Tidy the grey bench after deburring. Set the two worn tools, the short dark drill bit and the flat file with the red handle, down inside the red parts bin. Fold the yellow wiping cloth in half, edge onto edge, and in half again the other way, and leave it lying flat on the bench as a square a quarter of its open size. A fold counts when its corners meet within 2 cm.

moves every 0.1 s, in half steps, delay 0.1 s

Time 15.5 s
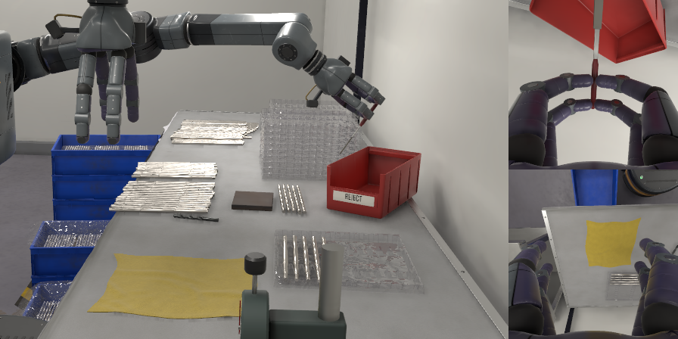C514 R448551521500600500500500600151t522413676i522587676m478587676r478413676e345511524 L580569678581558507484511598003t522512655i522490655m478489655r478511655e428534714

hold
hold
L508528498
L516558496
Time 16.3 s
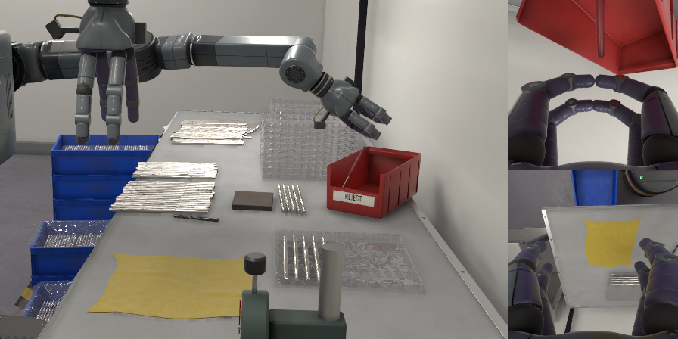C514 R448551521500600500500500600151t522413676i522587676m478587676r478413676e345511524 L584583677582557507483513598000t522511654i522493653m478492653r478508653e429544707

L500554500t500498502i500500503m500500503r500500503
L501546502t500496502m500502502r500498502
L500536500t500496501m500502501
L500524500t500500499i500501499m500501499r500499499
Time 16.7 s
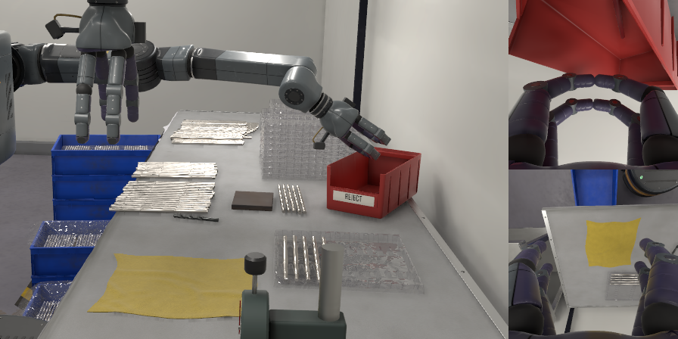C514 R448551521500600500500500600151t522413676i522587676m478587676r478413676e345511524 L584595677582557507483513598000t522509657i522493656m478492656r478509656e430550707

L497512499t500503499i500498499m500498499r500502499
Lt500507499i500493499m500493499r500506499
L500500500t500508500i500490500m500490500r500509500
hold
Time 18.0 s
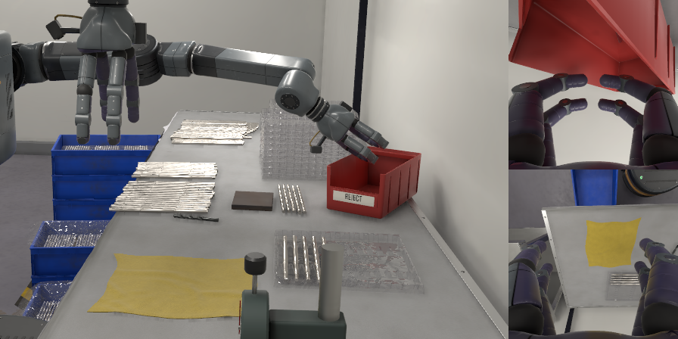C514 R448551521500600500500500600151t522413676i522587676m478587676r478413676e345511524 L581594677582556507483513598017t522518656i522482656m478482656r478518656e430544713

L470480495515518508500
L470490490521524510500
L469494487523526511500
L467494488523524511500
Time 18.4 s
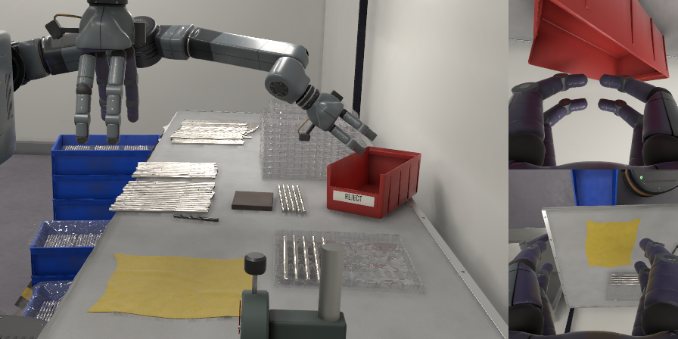C514 R448551521500600500500500600151t522413676i522587676m478587676r478413676e345511524 L575590676580560503495501600017t522518656i522482656m478482656r478518656e428535723

L467496488522524509500t500501500i500499501m500499500r500501500
L469496487522526509500t500503500i500497501m500498500r500503500
L469496487521526512500i500497500
L469494487521524510500
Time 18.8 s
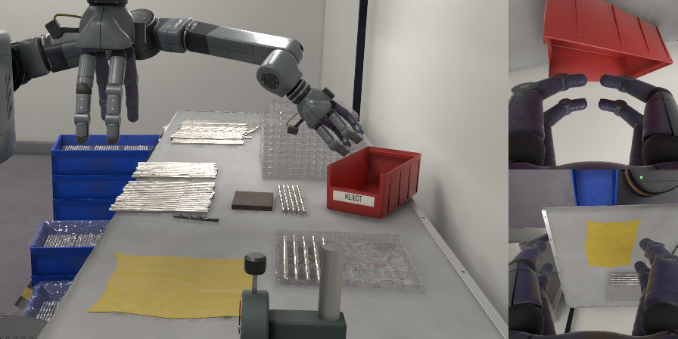C514 R448551521500600500500500600151t522413676i522587676m478587676r478413676e345511524 L567589673576565499515484598019t522519656i522481656m478481656r478519656e427531728

L469494487522524509500
L469496487522524509500
L469496487522524509500
L469496487523526511500
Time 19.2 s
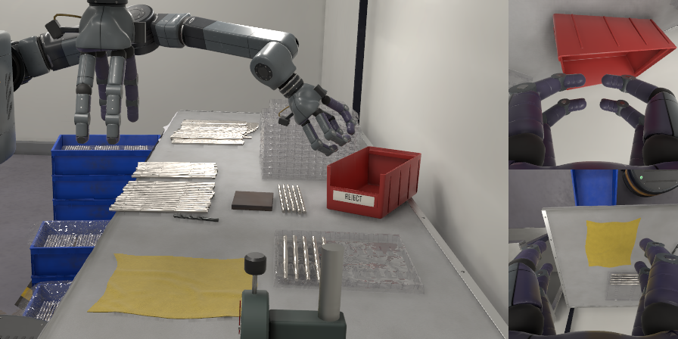C514 R448551521500600500500500600151t522413676i522587676m478587676r478413676e345511524 L560588670571570497534469589023t522521656i522479656m478480656r478521656e426528731

L469494487521526512500
L469496487521524510500
L469496487522524509500e496484496
L468496485522524509500
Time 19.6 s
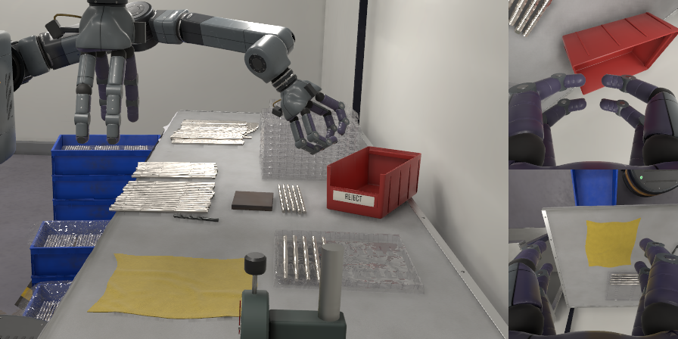C514 R448551521500600500500500600151t522413676i522587676m478587676r478413676e345511524 L552587666564576496555457572023t522521656i522479656m478480656r478521656e425525732

L468496485522524509500
L469498487523524511500
L469498487523524511500
L468498485522524509500
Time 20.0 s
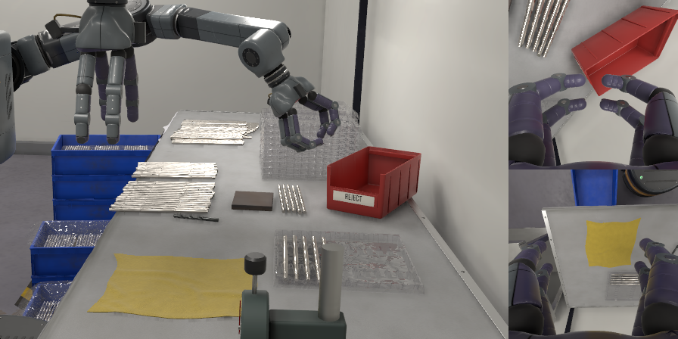C514 R448551521500600500500500600151t522413676i522587676m478587676r478413676e345511524 L545587663559581498568451554023t522521656i522479656m478480656r478521656e424523731

L468500485522524509500
L468500485522526509500
L470502486521526510500
L469502487518526509500
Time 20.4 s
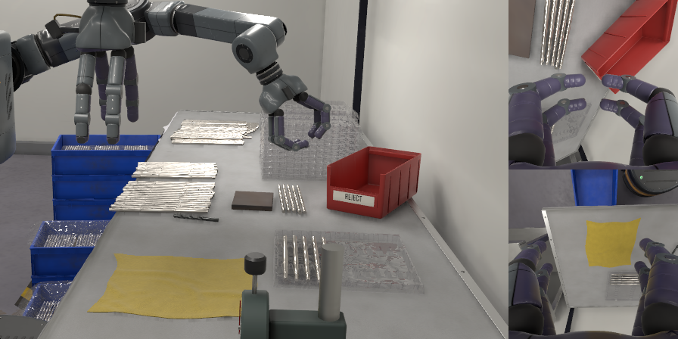C514 R448551521500600500500500600151t522413676i522587676m478587676r478413676e345511524 L538587660554584502580448530023t522521656i522479656m478480656r478521656e424521729

L469502487515528508500
L467502488511530508500
L467504488508532507500
L470506488508534507500
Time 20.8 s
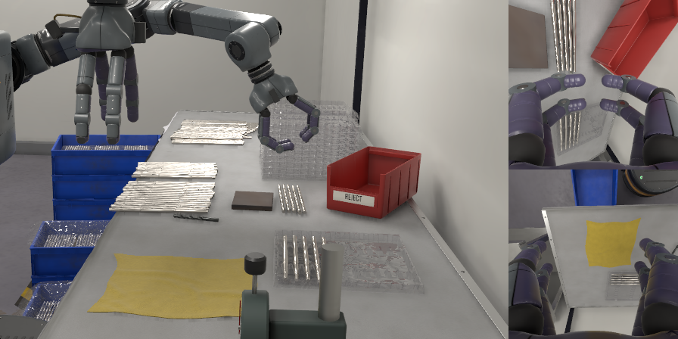C514 R448551521500600500500500600151t522413676i522587676m478587676r478413676e345511524 L530587657549587501587451505023t522521656i522479656m478480656r478521656e423520731

L469506487508534507500
L467506488508532507500
L467506488508532507500
L469508487508532507500
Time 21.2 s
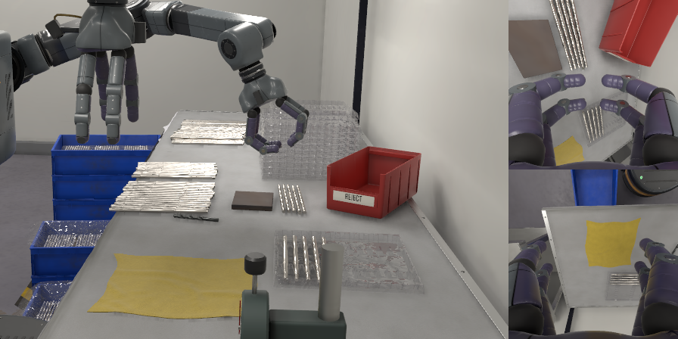C514 R448551521500600500500500600151t522413676i522587676m478587676r478413676e345511524 L522589653543590494587457476023t522521656i522479656m478480656r478521656e423521736

L469510487508532507500
L469510487509534509500
L469510487509534509500
L469510487508532507500
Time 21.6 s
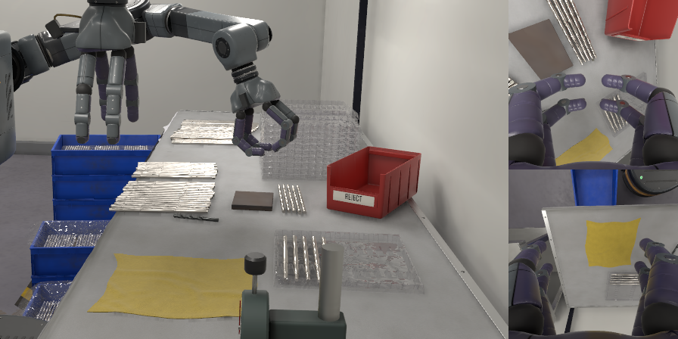C514 R448551521500600500500500600151t522413676i522587676m478587676r478413676e345511524 L516591650537593490581463455023t522521656i522479656m478480656r478521656e423522737

L469510487508532507500e499502503
L469510487508532507500e502504499
L469510487508532507500e504508498
L469510487508532507500e503506496
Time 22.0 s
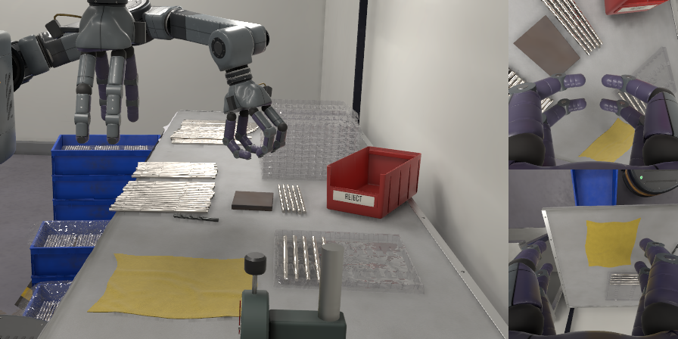C514 R448551521500600500500500600151t522413676i522587676m478587676r478413676e345511524 L509593647529595488568471433023t522521656i522479656m478480656r478521656e423524737

L469510487508532507500e504506494
L469510487508534507500e505508493
L468510485508534507500e504506491
L468508485508532507500
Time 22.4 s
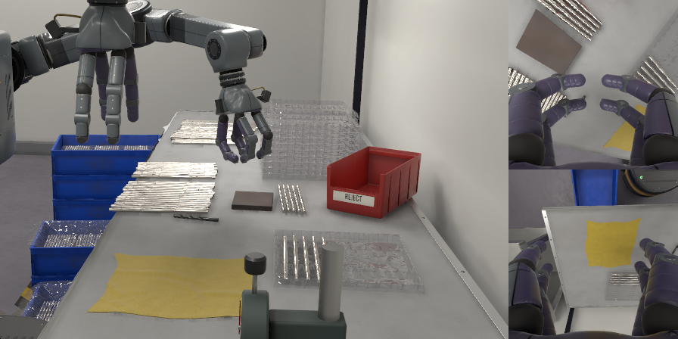C514 R448551521500600500500500600151t522413676i522587676m478587676r478413676e345511524 L501596644521597488550479416023t522521656i522479656m478480656r478521656e424525737

L470508486508532507500
L469510487508532507500
L468512485508532507500
L468510485508532507500
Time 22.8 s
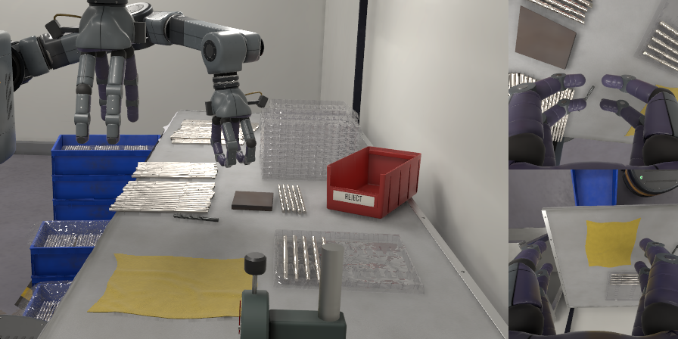C514 R448551521500600500500500600151t522413676i522587676m478587676r478413676e345511524 L494598641513599490528487405023t522521656i522479656m478480656r478521656e425526734

L469508487508532507500
L468510485508534507500
L468510485511534508500
L470510486510530506500
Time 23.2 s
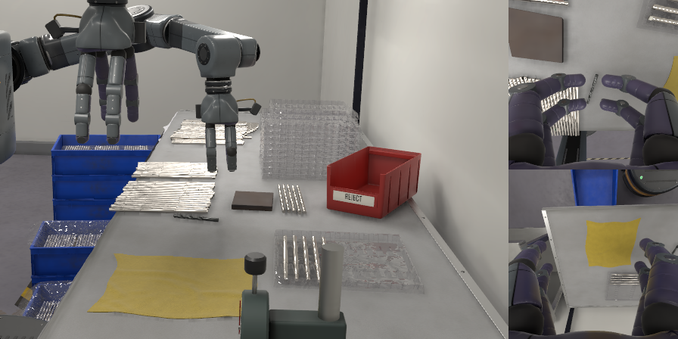C514 R448551521500600500500500600151t522413676i522587676m478587676r478413676e345511524 L486600637506600494503494400023t522521656i522479656m478480656r478521656e426528731

L473512487507528505500
L480524492505522506500
L488540495504510503500
L496554497
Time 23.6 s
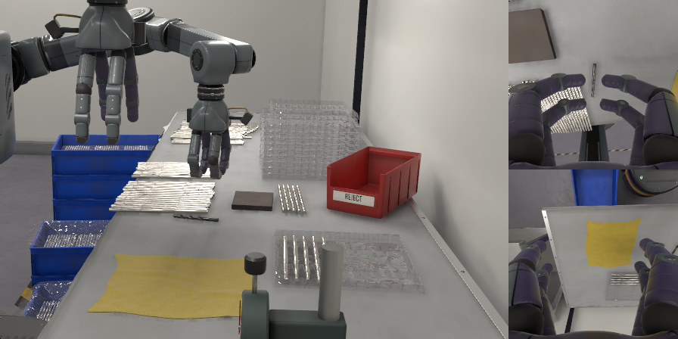C514 R448551521500600500500500600151t522413676i522587676m478587676r478413676e345511524 L480604635500600500482500402023t522521656i522479656m478480656r478521656e427530726

L500556500500502500500
L498538501
L498516501
hold
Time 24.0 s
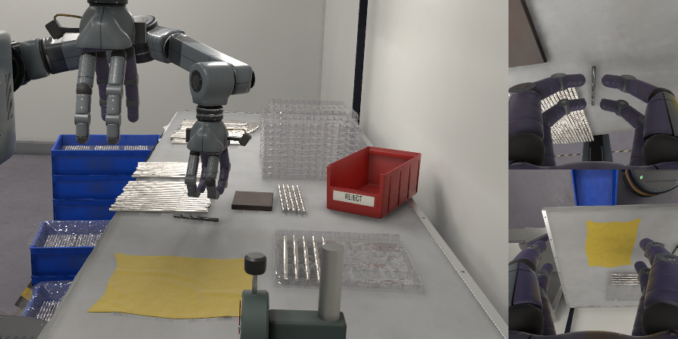C514 R448551521500600500500500600151t522413676i522587676m478587676r478413676e345511524 L480615634500600501480501402023t522521656i522479656m478480656r478521656e428534726

hold
L503522501
L504546498500502500500e504516494
L501552497e504518494
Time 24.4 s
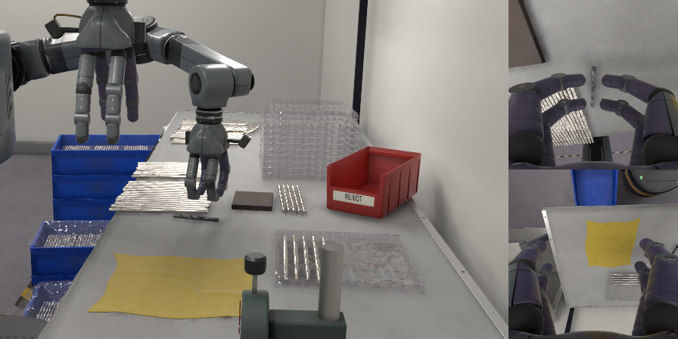C514 R448551521500600500500500600151t522413676i522587676m478587676r478413676e345511524 L480618635500600501480501402023t522521656i522479656m478480656r478521656e429536725

L499544498498502501500e504520498
L500534500e502512499
L501524502e503508496
L500518500e502508499
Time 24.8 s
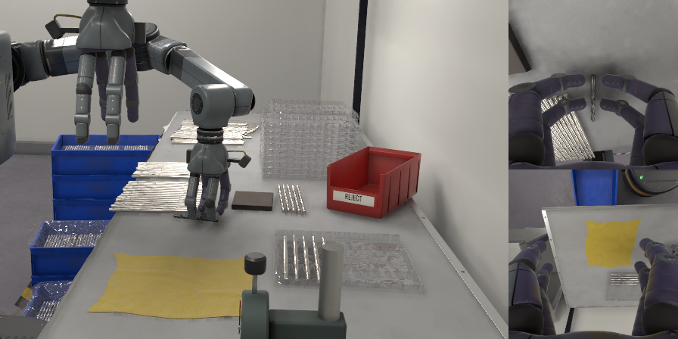C514 R448551521500600500500500600151t522413676i522587676m478587676r478413676e345511524 L480627634499600500479500402023t522521656i522479656m478480656r478521656e429539724

L500516500e502510499
Lm500499500
L500510500
hold
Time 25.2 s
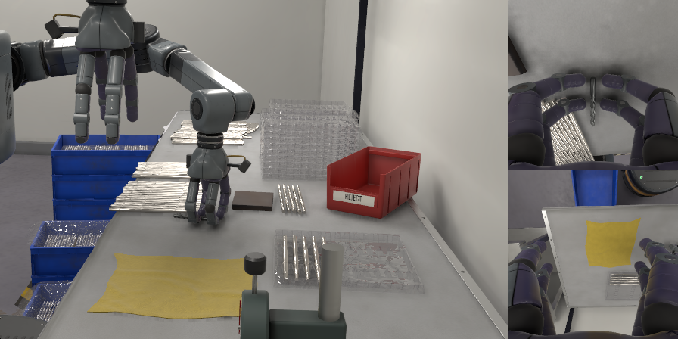C514 R448551521500600500500500600151t522413676i522587676m478587676r478413676e345511524 L480629634499600501479500402023t522521656i522479656m478480655r478521656e429540724

hold
hold
hold
Lm500500502
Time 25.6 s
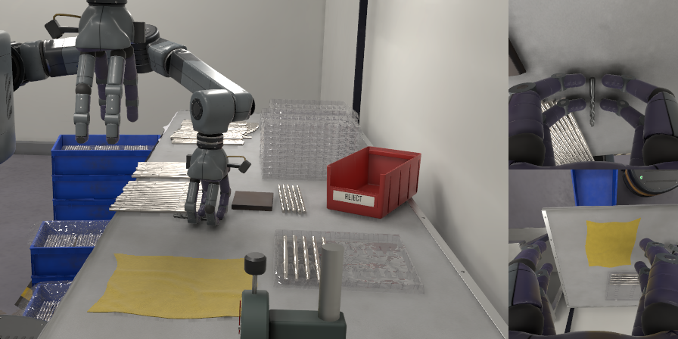C514 R448551521500600500500500600151t522413676i522587676m478587676r478413676e345511524 L480629634499600501478501402023t522521656i522479656m478480655r478521656e429540723

L500506504t500495500i500504500m500503502r500495500
Li500505500m500504501
L501506502497500499500t500495500i500505500m500505500r500495500
Lt500496500i500505500m500505500r500495500
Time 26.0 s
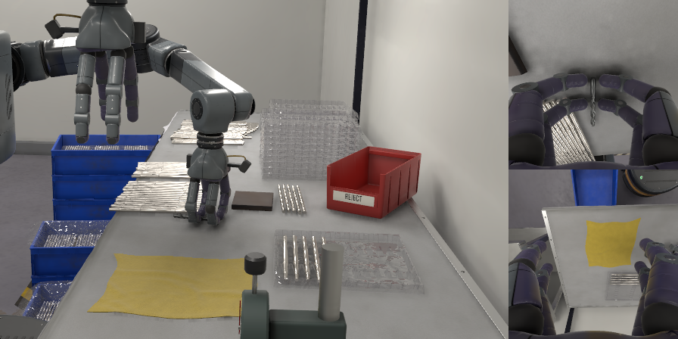C514 R448551521500600500500500600151t522413676i522587676m478587676r478413676e345511524 L480629634500600501478501402013t522516656i522483656m478484656r478516656e429540723

Li500505500m500504501r500495500
Lt500497500i500505500m500504501r500495500
Lt500496500i500505500m500504501r500495500
Lt500496500i500502500m500499500r500499500
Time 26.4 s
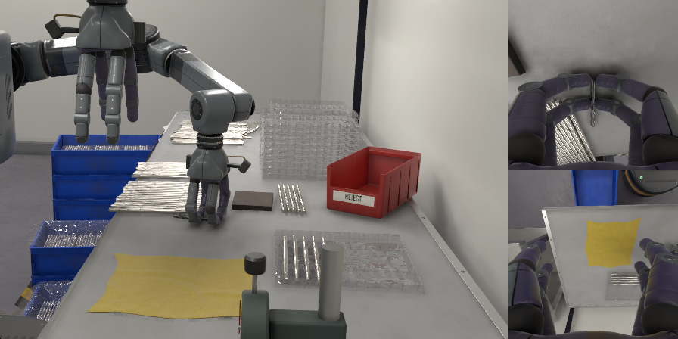C514 R448551521500600500500500600151t522413676i522587676m478587676r478413676e345511524 L480629634500600500478500402005t522512656i522488656m478488656r478512656e429540724

Lt500501499m500501499r500499499
Lt500500498i500504497m500504497r500496497
Lt500499498i500505497m500506497r500494497
L499494503m500505498
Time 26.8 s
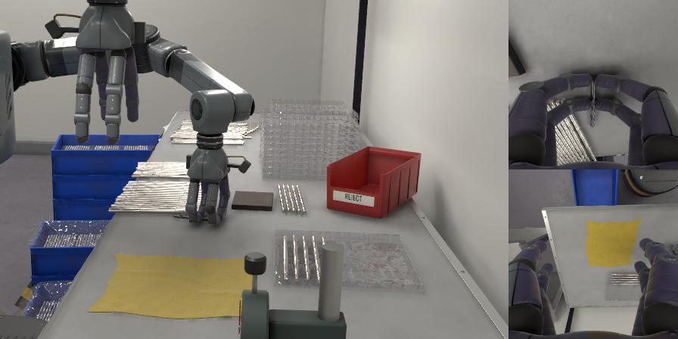C514 R448551521500600500500500600151t522413676i522587676m478587676r478413676e345511524 L480629634500600500479500402004t522512655i522489655m478489655r478511656e429540724

L499486503t500498499r500495498
L500480500m500505498
L499476498t500497499i500504498m500506497r500494497
L500468500i500505497r500493496
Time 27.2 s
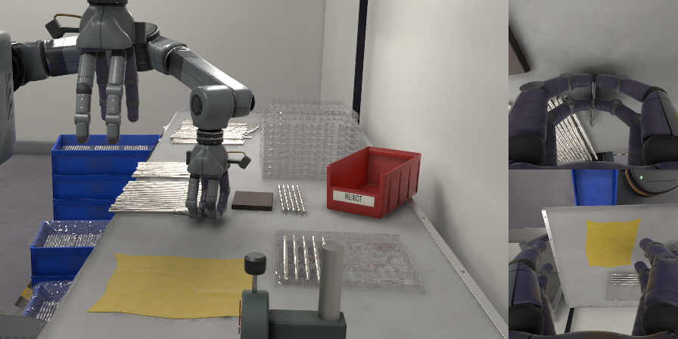C514 R448551521500600500500500600151t522413676i522587676m478587676r478413676e345511524 L480626634500600500478500402003t522512655i522490655m478489656r478511656e429539725

L500460500t500497498i500506497m500507496r500492496
L500450500t500497498
L500450500m500508496
L498468501
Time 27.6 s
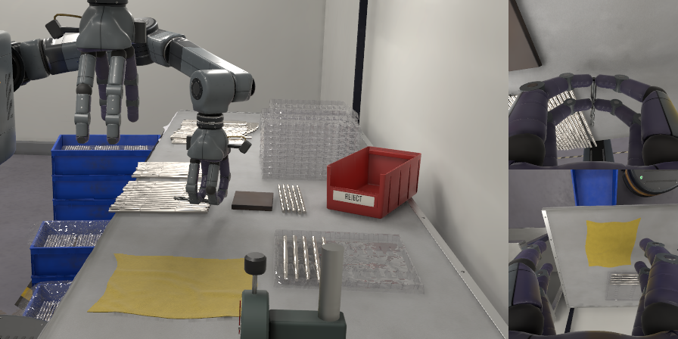C514 R448551521500600500500500600151t522413676i522587676m478587676r478413676e345511524 L480617634500600500478500402002t522511655i522490656m478489656r478511656e428535725

hold
L501500502
hold
L500500500
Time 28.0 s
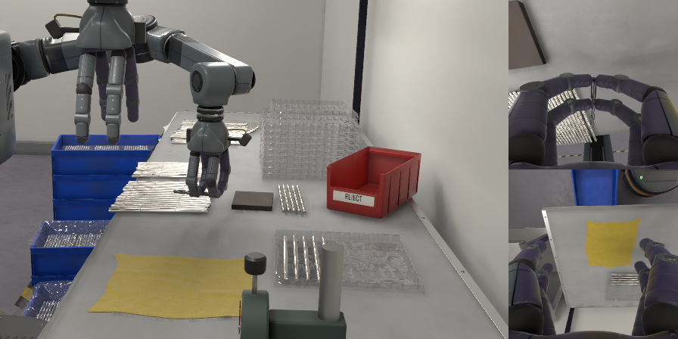C514 R448551521500600500500500600151t522413676i522587676m478587676r478413676e345511524 L480614634500600500478500402002t522511655i522490656m478489656r478511656e428534726

hold
L515484508500502496500
L543458523499504485500
L561440536500504478500
L565434539499504476500
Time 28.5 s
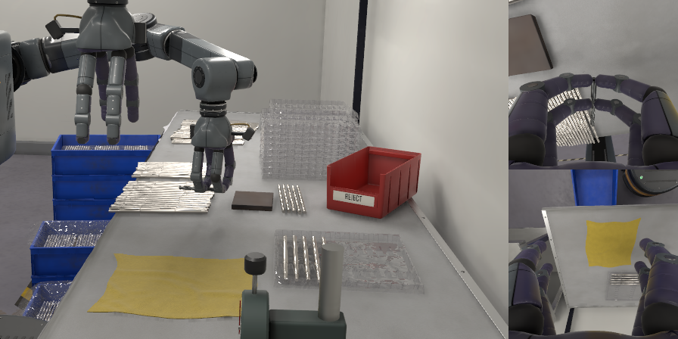C514 R448551521500600500500500600151t522413676i522587676m478587676r478413676e345511524 L485610636505600500477501403002t522511655i522490656m478489656r478511656e427532727

L565434536499506476500
L565436536499506476500
L568440537499506476500e487472522
L571444538499506476500e486474521
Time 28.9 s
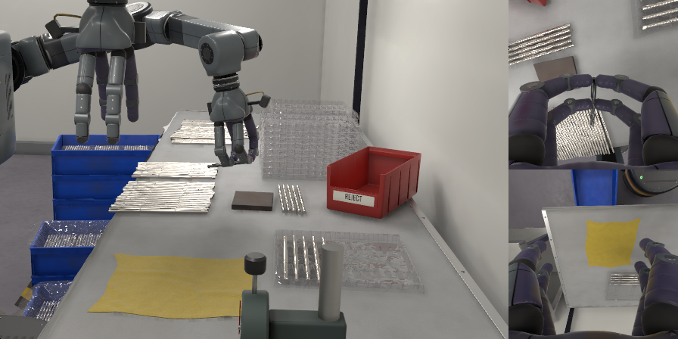C514 R448551521500600500500500600151t522413676i522587676m478587676r478413676e345511524 L500596645523597498474505404002t522511655i522490656m478489656r478511656e425525733

L574452541499504476500
L579466545499504476500
L583476545501504475500
L584484547501504475500
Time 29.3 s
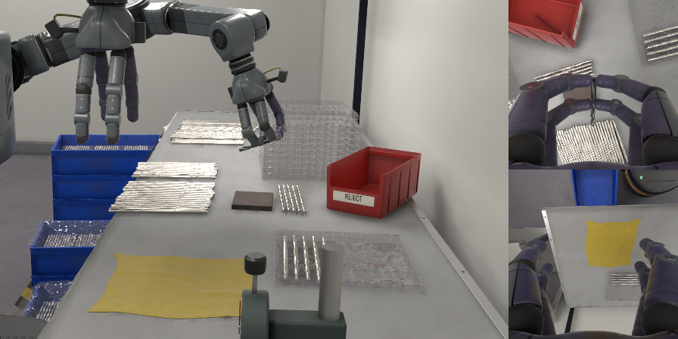C514 R448551521500600500500500600151t522413676i522587676m478587676r478413676e345511524 L518585654540591497471509405002t522511655i522490656m478489656r478511656e422522737

L584488547501504475500
L586490546501504475500
L586490546501504475500
L587492548501504475500
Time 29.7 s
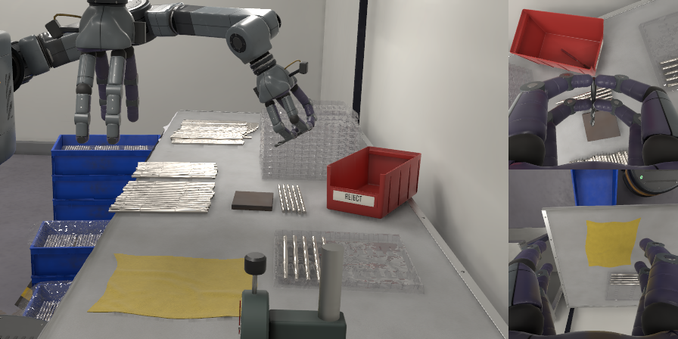C514 R448551521500600500500500600151t522413676i522587676m478587676r478413676e345511524 L540581666558581496470517406002t522511655i522490656m478489656r478511656e423525740

L586492546500504473500
L587494544500504473500
L588498532500504478500
L586506515500504482500
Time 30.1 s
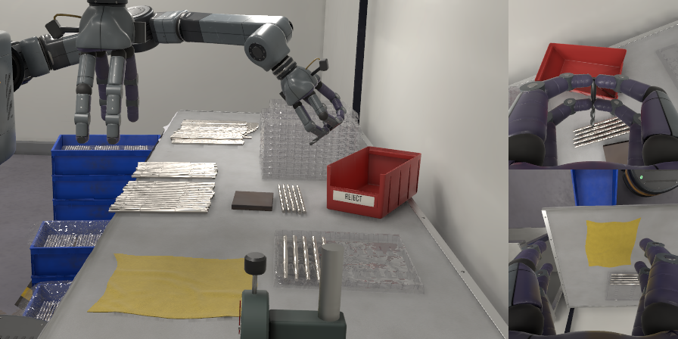C514 R448551521500600500500500600151t522413676i522587676m478587676r478413676e345511524 L558579675570571495471522407002t522511655i522490656m478489656r478511656e424529740

L578510499500502487500
L567510491501500488500
L560510486499500489500
L539508489t500498499m500508495r500491495
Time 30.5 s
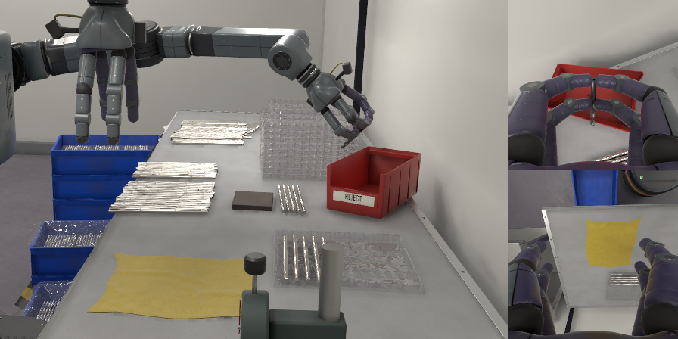C514 R448551521500600500500500600151t522413676i522587676m478587676r478413676e345511524 L575580677577564494471525408002t522511655i522490656m478489656r478511656e429539727

L515506495
L502500499501500497500
hold
hold
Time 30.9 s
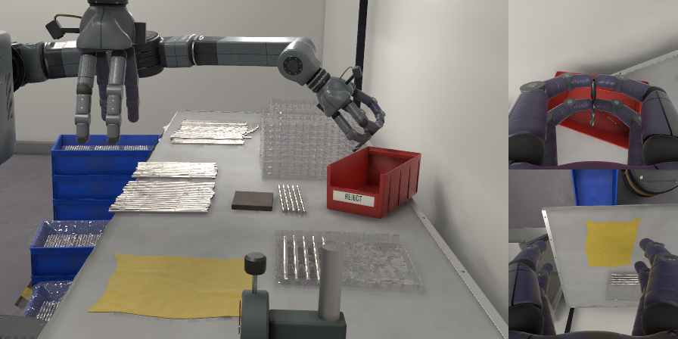C514 R448551521500600500500500600151t522413676i522587676m478587676r478413676e345511524 L580582676578562493472526408002t522511655i522490656m478489656r478511656e430543718

hold
R498504496
R495510494500496500500
R493514490502494499500 L500498500
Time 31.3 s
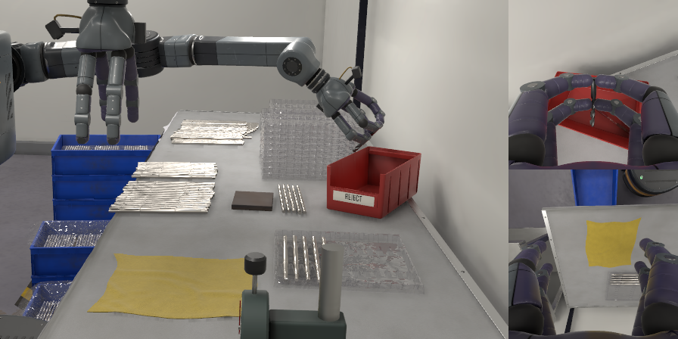C514 R448551521500600500500500600151t522413676i522587676m478587676r478413676e345511524 L580582675578562494472526408002t522511655i522490656m478489656r478511656e430543719

R490520485503494501500
R489528483503492501500
R489534483504488500500
R489540483504486500500
